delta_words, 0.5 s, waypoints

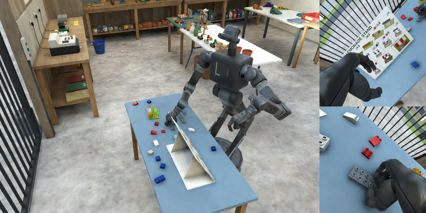R 62 1260 1573, 0 100 0, -96 0 -27, 15, tips 17 25 107, 17 67 108, 6 44 64, -10 41 57, -22 41 52. L 451 948 1144, 0 100 0, 100 0 5, 47, tips 15 -15 124, 24 -78 125, 7 -77 125, -10 -40 66, -21 -39 59. Base. Camera 1260, -1 56 83, 100 3 0

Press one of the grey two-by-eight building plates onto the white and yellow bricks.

R left 88 up 54 away 82 tipnear 3 cw 4 close 14t501517493i503483492m500501499r499501499l500500499 L left 1 tipaway 0 open 1t500500500i500500500m500500500l500500500 B500500500
